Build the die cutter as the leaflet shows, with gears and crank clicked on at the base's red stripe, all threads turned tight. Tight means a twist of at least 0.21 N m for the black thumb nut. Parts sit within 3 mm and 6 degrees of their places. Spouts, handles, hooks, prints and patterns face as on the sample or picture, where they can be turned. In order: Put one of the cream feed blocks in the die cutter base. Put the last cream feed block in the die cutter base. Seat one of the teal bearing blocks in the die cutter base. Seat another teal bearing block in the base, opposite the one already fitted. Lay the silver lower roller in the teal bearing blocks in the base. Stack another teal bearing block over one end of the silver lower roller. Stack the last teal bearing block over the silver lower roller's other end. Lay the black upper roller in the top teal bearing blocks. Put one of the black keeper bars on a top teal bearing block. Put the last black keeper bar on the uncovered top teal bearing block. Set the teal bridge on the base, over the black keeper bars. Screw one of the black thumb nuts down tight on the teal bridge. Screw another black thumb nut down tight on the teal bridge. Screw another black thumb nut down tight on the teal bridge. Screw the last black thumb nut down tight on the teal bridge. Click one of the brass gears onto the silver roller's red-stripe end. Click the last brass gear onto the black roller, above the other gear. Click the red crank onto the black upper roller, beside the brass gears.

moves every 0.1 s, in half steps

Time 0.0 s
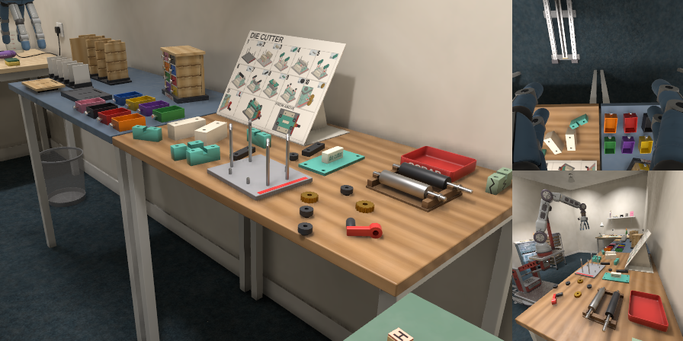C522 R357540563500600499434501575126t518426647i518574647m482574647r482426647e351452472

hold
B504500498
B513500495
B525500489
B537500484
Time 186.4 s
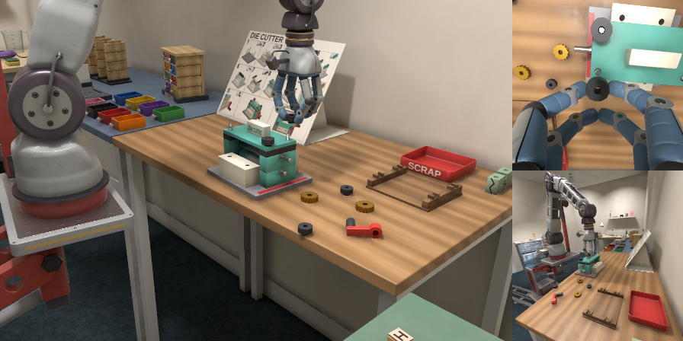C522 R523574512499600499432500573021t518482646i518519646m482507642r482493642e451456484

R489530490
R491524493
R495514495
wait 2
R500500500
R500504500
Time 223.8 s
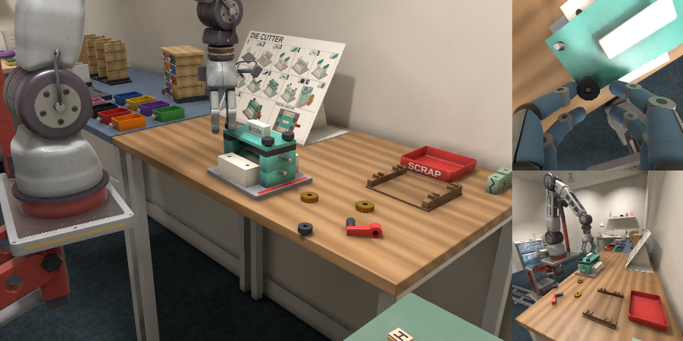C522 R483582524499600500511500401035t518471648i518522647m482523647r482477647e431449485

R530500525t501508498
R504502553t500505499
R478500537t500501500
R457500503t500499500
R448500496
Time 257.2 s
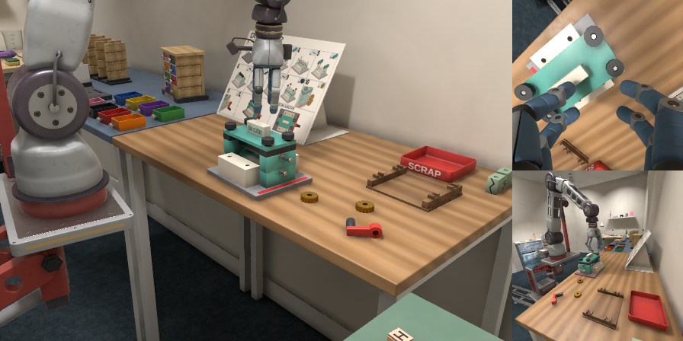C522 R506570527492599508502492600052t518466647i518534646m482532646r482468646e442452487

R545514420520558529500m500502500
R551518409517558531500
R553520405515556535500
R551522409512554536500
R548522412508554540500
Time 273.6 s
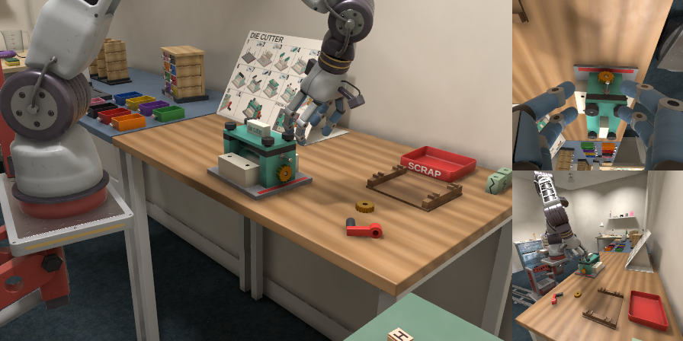C522 R528574491477592533426506433053t519466646i518534646m482534647r482466647e464462469

R518498491523446471500
R518500491523444469500
R518504489523446467500
R518506489523446467500
R520508489521446467500
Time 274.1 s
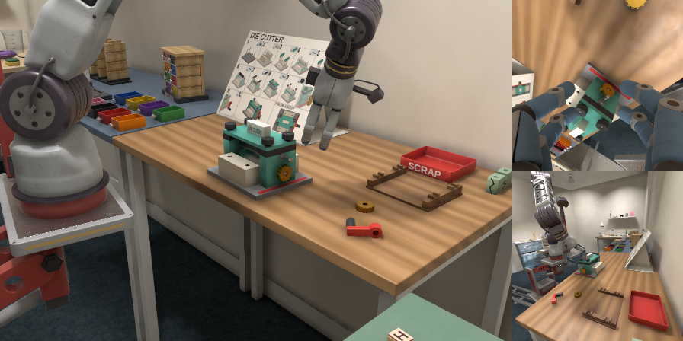C522 R533575489485589543474538411053t519466646i518534646m482534647r482466647e466462465

R522510489520448465500
R524512490518448462500
R524514488518448460500
R524518488518448460500
R527520486516450460500
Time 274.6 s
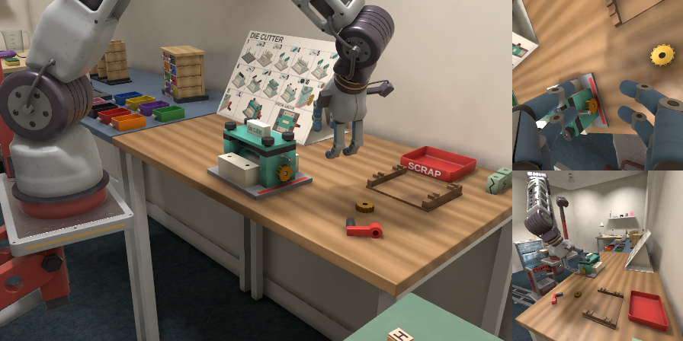C522 R539578486491584553533553422053t519466646i518534646m482534647r482466647e471466461

R528522488515450458500
R528524486515452456500
R529528484515452456500
R531530485513452456500
R531530485511454453500
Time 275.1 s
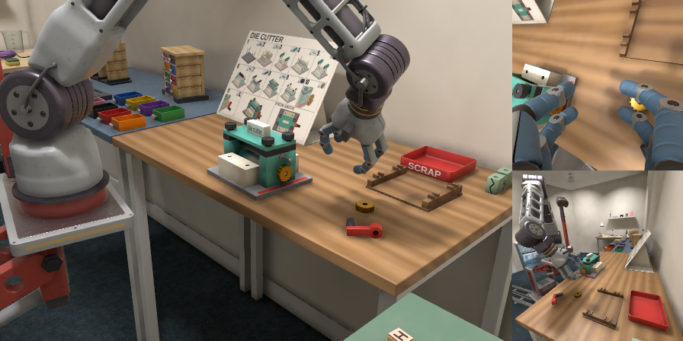C522 R548585482498578562581538455053t519466646i518534646m482534647r482466647e478473455

R531530485512454451500
R530532487511456453500
R528530488509462457500
R520520491505474468500
R511512494503484480500
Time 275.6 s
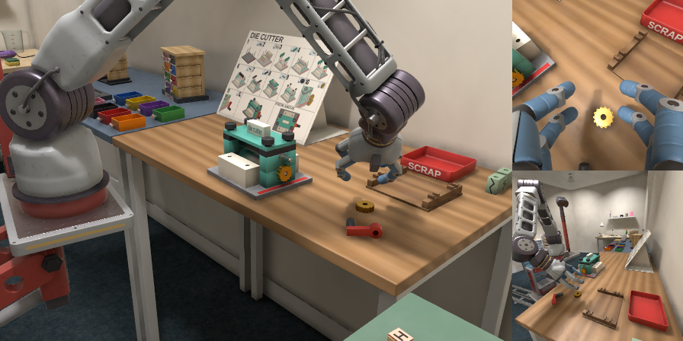C522 R555592479504572569599504490053t519466646i518534646m482534647r482466647e485481450

R505504497502492490500
R502502498
hold
hold
R500510502t500502500i500498500m500497500r500503499
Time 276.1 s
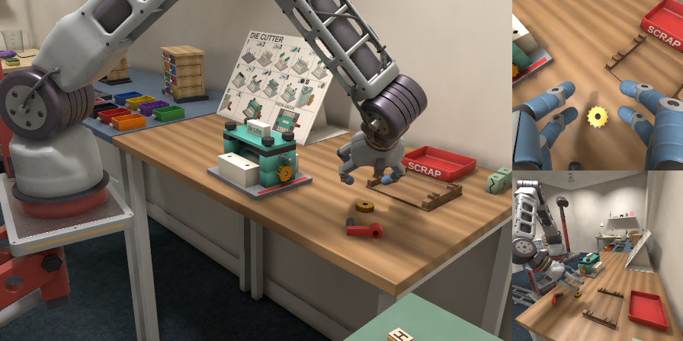C522 R556593479505571570600500493053t519466646i518534646m482534647r482466647e486482450

R500522502t500503500i500496500m500495499r500505499
R500538502t500511498i500483497m500483496r500517496
R500546500t500502500i500498500m500499500r500501500
R500546500
R500538500
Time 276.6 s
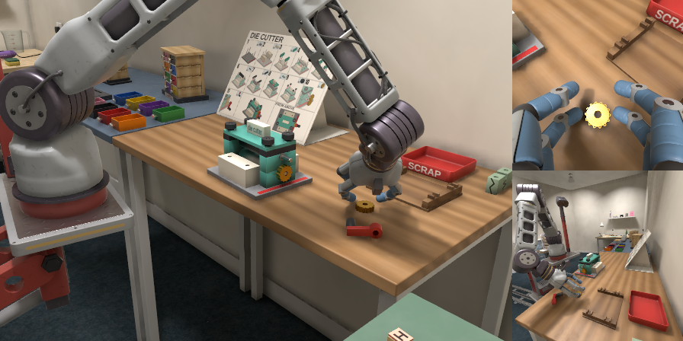C522 R556603479504571570600500493043t519470646i518529646m482529646r482471646e490487449

R500526500
R500518500
R500508500
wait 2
Rt500503500i500497500m500497500r500503500
Rt500507500i500493500m500493500r500506500
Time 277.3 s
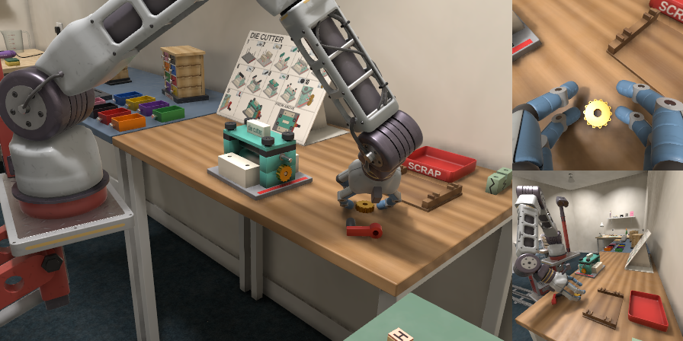C522 R556607479504571570600500493044t519470646i518530646m482530647r482469646e492490449

Rt500510500i500490500m500490500r500510500
R500502500t500501500i500499500m500498500r500502500
Rt500509497i500486496m500486496r500514496
Rt500520492i500471488m500470487r500530488
Rt500531484i500457475m500456474r500544475
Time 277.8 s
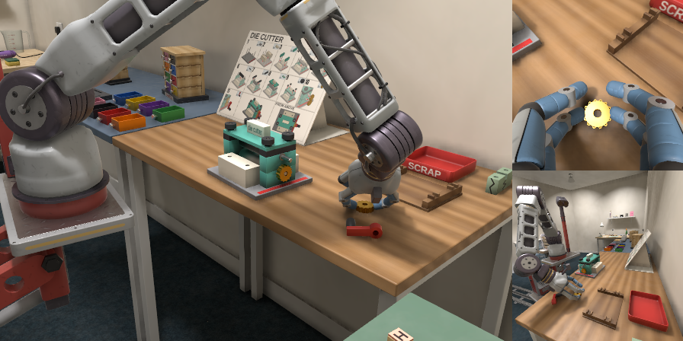C522 R556607479504571570600500493011t519485643i518512643m482522646r482477645e492490449

Rt500525486i500466478m500455472r500545473
Rt500512493i500483490m500460478r500539479
Rt500505497i500492496m500468485r500530486
R500492500498500502500t500499500i500501501m500477491r500522492
R500476502492500501500t500492503i500510505m500487496r500512497
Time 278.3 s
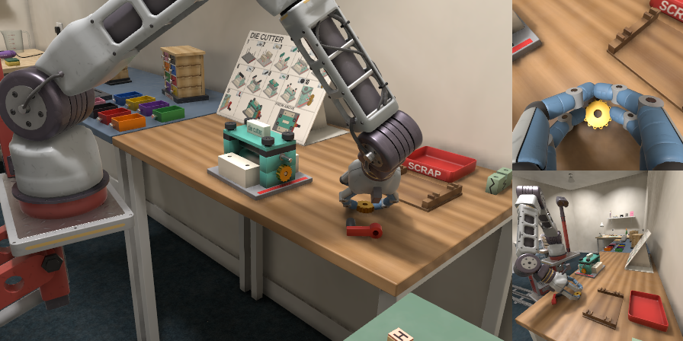C522 R556606479504572570600501493000t519491641i518503639m482522646r482478645e492489449

R493456505486500500500t500486505i500519507m500497500r500502500
R483444507480500501500t500491503i500513505m500493498r500506499
R478448509480506509500t500504498i500496497m500481493r500518493
R479464507489518520500t500518492i500476488m500468485r500532486
R483482505495532532500t500527486i500464477m500456473r500544474
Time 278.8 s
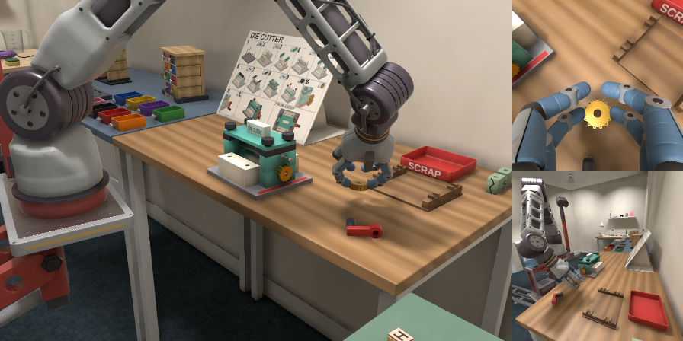C522 R552595480502581559599506487003t519489642i518507640m482521646r482477645e483477455

R485490506497540542500t500518490i500475484m500457474r500542476
R485492506497546546500t500510495i500487493m500462480r500537481
R485492504496548548500t500503499i500496499m500471487r500528488
R481492505496548548500t500497501i500504502m500480492r500519493
R481496505494548548500t500490503i500513505m500489497r500510497
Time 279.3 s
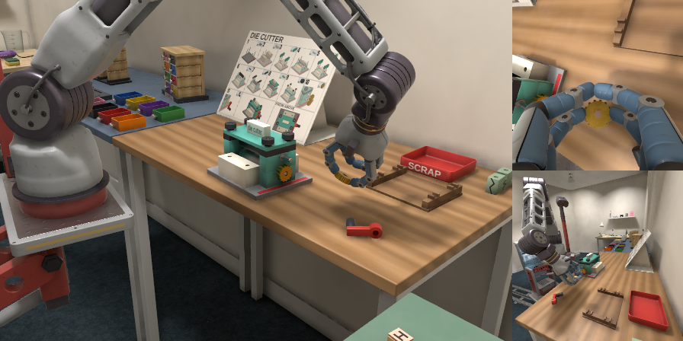C522 R547593482492582557574543449000t519491641i518503639m482522646r482478645e482477456

R477494506493548547500t500486505i500519507m500497500r500502500
R474496508491548547500t500492503i500511504m500492498r500507498
R472496510491548547500t500507497i500491496m500478491r500521492
R474496508489546547500t500523489i500470484m500463480r500536482
R474496508487546546500t500527485i500464476m500454471r500545473
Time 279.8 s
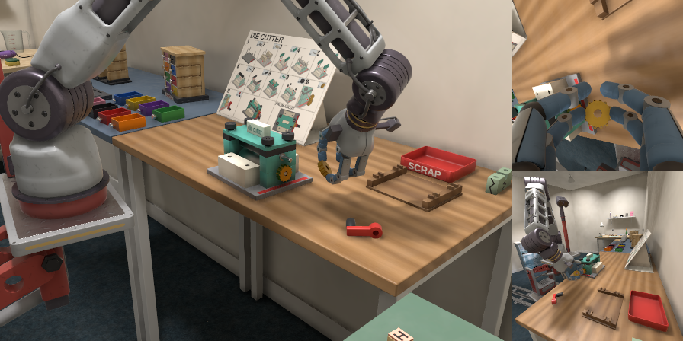C522 R540591484481581555522558422000t519490641i518505639m482521646r482478645e482476458

R474496508487548546500t500517491i500477485m500456474r500543475
R472496508485548546500t500509496i500488494m500463481r500536482
R472496508483546546500t500502499i500497499m500472487r500528488
R472496508483546546500t500496502i500505503m500481493r500518494
R472498508481546546500t500489504i500514506m500490498r500509498
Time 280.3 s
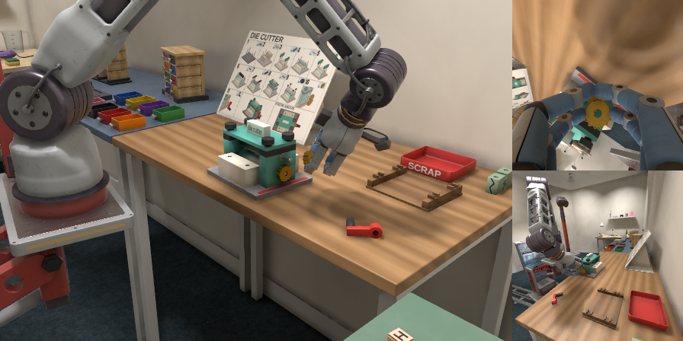C522 R532590486471579554463542417000t519491641i518504639m482522646r482478645e482475459

R474498508479546545500t500486505i500519507m500497500r500502500
R481498507479546543500t500497501i500505502m500486496r500513496
R483502505481542542500t500512495i500484492m500472488r500527489
R481510505484534538500t500525487i500466480m500459476r500541478
R483520503491524529500t500523488i500469480m500456473r500544474
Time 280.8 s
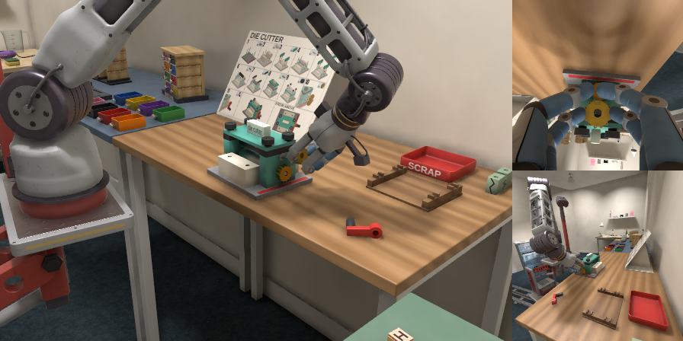C522 R526591488461575553423505436000t519492640i518503638m482521646r482478646e483477461

R488528502501510518500t500511494i500485491m500461478r500539479
R494528501507502509500t500505498i500494498m500469486r500531486
Rt500498500i500503502m500478491r500522491
R500502500502500500500t500491503i500511505m500487496r500512496
Rt500485505i500520507m500498500r500502500
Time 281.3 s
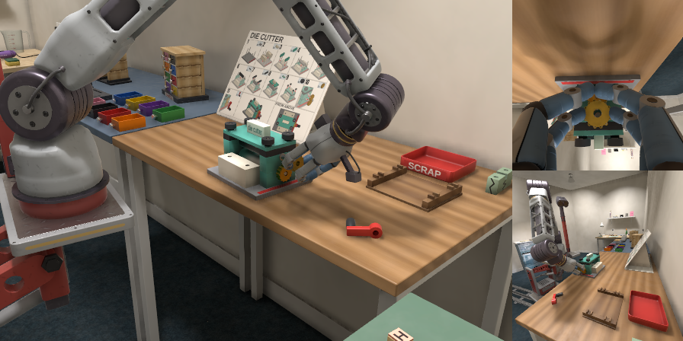C522 R524595488457571556420499440001t519489641i518505640m482521646r482477646e487481459

Rt500491504i500512505m500493498r500507498
Rt500507498i500492497m500478492r500522492
R500500500t500523489i500470483m500463480r500537481
Rt500527485i500464476m500455472r500545473
Rt500516491i500478486m500458474r500543475
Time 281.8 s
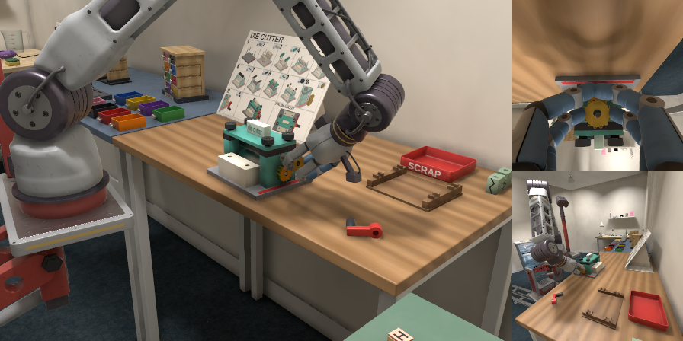C522 R524595488457571556420499440000t519492640i518502637m482521645r482478645e487481459

R497500504t499507496i500490495m500466482r500535483
R493500509t499501500i500499501m500474489r500526490
R490498511t500494502i500507504m500483494r500517494
Rt500488504i500516506m500493498r500507498
Rt500486505i500519507m500498500r500502500
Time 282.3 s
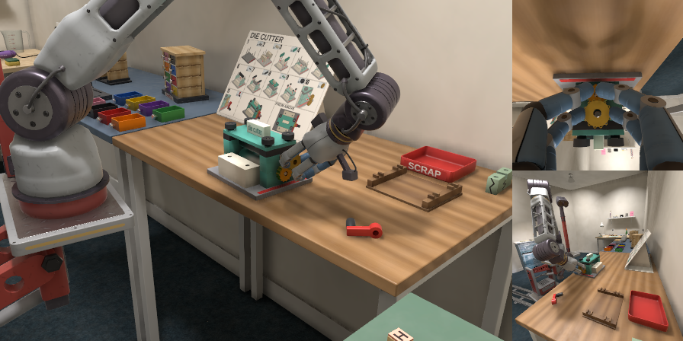C522 R523595490457571556420500440006t518486642i518509641m482521646r482477646e486480460

Rt500499501i500503501m500486496r500514496
Rt500515494i500480490m500471487r500530487
Rt500528485i500463476m500456473r500544474
Rt500523487i500469480m500456472r500545473
Rt500511494i500486492m500461478r500539479
R498500502t500504498i500494498m500469485r500531486
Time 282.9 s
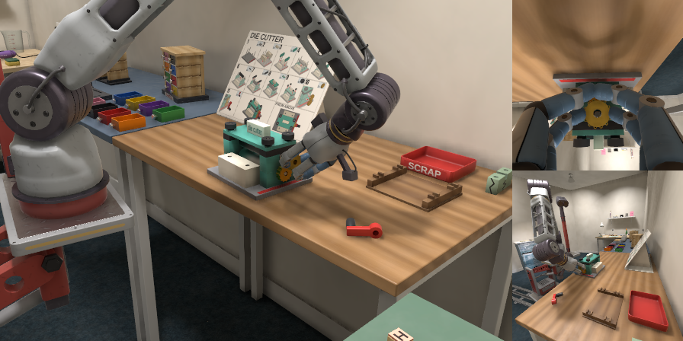C522 R523595490457571556420499440000t518492640i518502637m482521645r482478645e486480460

R497500504t500498501i500503502m500478491r500522492
R495500507t500491503i500511505m500488496r500512496
R494500509t500485505i500520508m500498500r500502500
R493500509t500490504i500515506m500495499r500505499
R493500509t500506498i500493497m500480492r500520493
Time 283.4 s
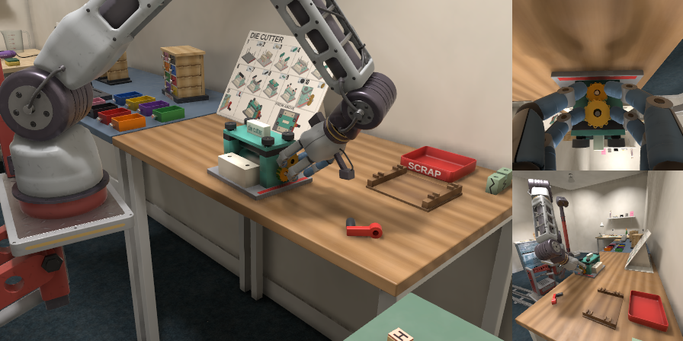C522 R521595491457571556420499440023t518479645i518518645m482522646r482476646e486479461

R493500509t500523490i500470484m500463481r500537482
R494500509t500529485i500462475m500455472r500546473
R494500509t500517491i500476485m500457475r500543475
R493500509t500509495i500487493m500463480r500538480
R493500509t500503498i500495498m500471487r500529487
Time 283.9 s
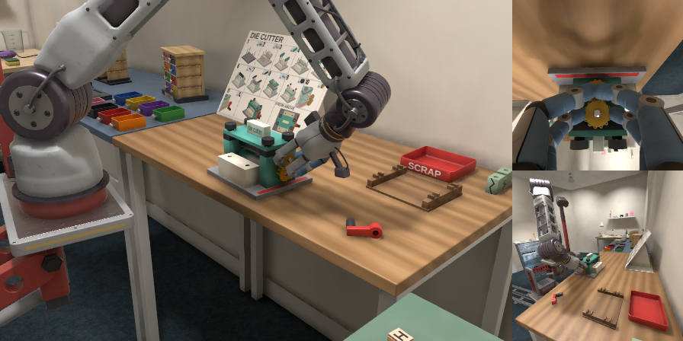C522 R519595494457571556420499440000t518492640i518502638m482521645r482478646e485479463

R493500509t500496501i500504502m500480492r500520492
R493500509t500490503i500513505m500489497r500511497
R493500509t500486505i500520507m500498500r500502500
R494500509t500495502i500508503m500489497r500512497
R492500511t500511495i500486493m500474489r500527489
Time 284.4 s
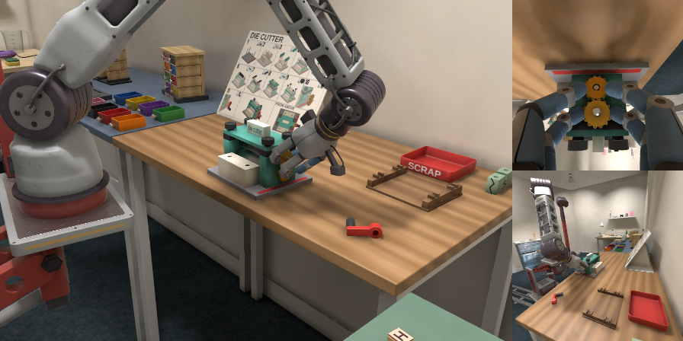C522 R518595496457571556420500440022t518480645i518518644m482522646r482476646e484478464

Rt500526487i500466480m500459477r500541477
R500500500t500525487i500467479m500455473r500545473
Rt500515492i500480487m500456473r500544474
Rt500513492i500482488m500457474
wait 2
Rt500512492i500483489
R500500500t500509493i500486491m500459477r500541477
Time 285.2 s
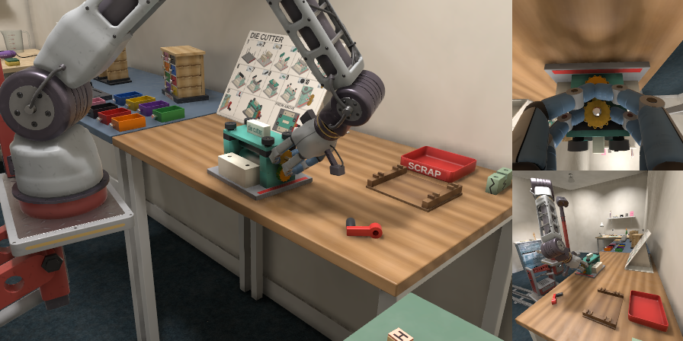C522 R518595496457571556420499440000t518492639i518502637m482520645r482478645e484478464

R503500496t500503497i500494496m500467484r500534484
R505500493t500496500i500503501m500475490r500525490
Rt500491503i500512505m500485495r500516495
Rt500485506i500520508m500495499r500505499
Rt500497502i500505503m500482494r500518494
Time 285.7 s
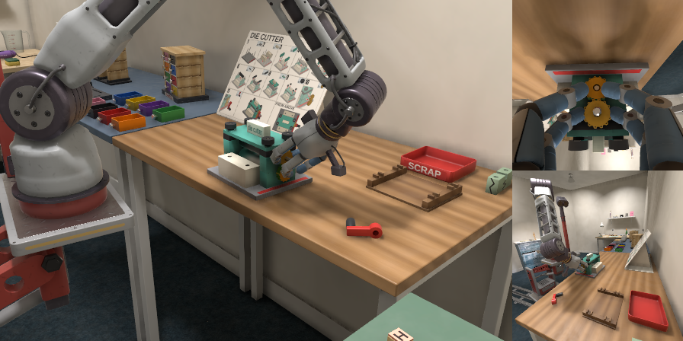C522 R518595495457571556420499440020t518480643i518516643m482522646r482477646e484478463

Rt500515493i500480489m500465482r500535483
Rt500528485i500464476m500455471r500546472
Rt500521489i500472482m500455472
Rt500511495i500485492m500459476r500542476
Rt500505498i500493497m500466483r500534483
Rt500498501i500501502m500475490r500526490
Rt500494502i500507504m500481493r500519493
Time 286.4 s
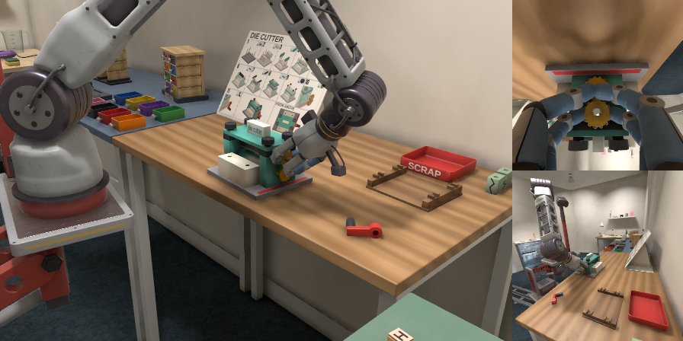C522 R518595495457571556420499440000t518491640i518503638m482521646r482477646e484478463

Rt500488504i500514506m500489496r500512496
R500500500t500475506i500530508m500507500r500494500
Rt500466505i500540506m500524501r500478501
Rt500471503i500534503m500527501r500474501
Rt500484500r500479500
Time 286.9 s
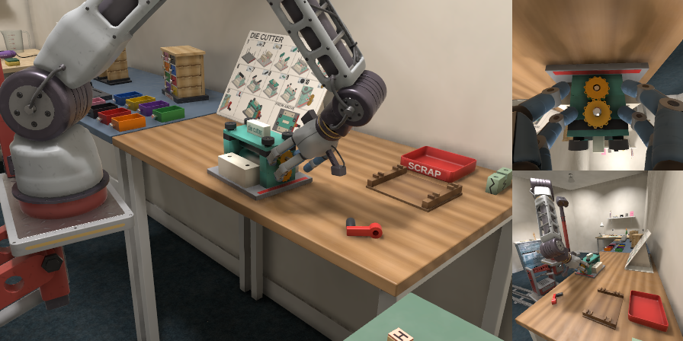C522 R518595495457571556420499440071t518455647i518542647m482539647r482460647e484478463

Ri500508499r500491499
R500500498t500499500m500503500
Rt500501500m500501500
R505500493
R510496487
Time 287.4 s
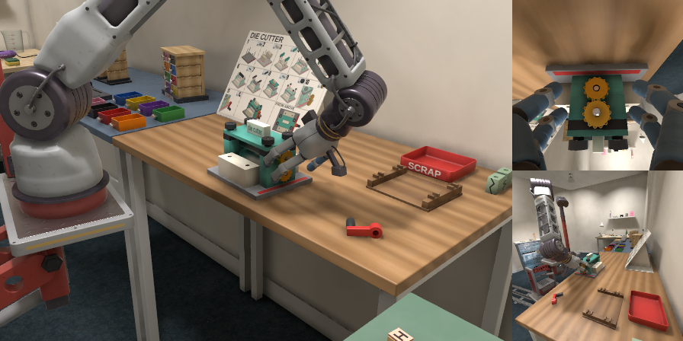C522 R519595495457571556420499440083t518450647i518550647m482549647r482452646e484478463

R510484487496500497500i500499500
R507468493493498495500t500501500
R507466491494488485500
R513476484502476474500
R512488486509462467500
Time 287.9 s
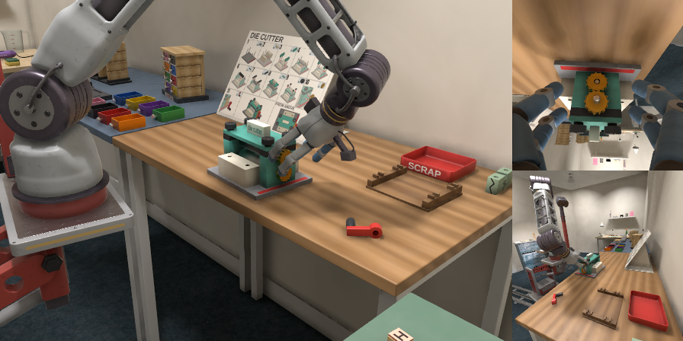C522 R522589491461577551426507433082t518451647i518549647m482549647r482452646e480473463

R509496491514452464500
R507498493518448464500
R507500491518446464500
R510502487516446462500
R512502486516444464500
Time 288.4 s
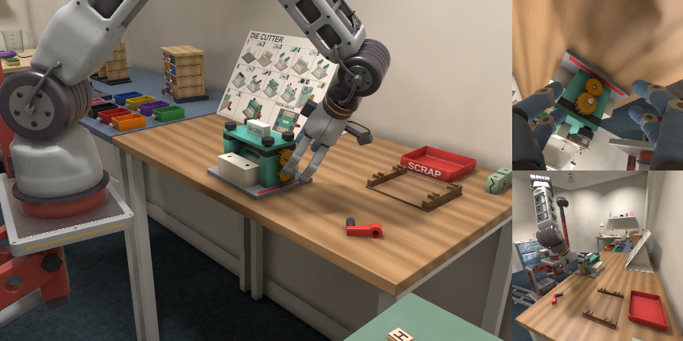C522 R524589488465582545473537411082t518451647i518549647m482549647r482452646e478472464

R513502484516444466500
R514504486516444466500
R513502484514442466500
R513502484513442468500
R513502484513442468500
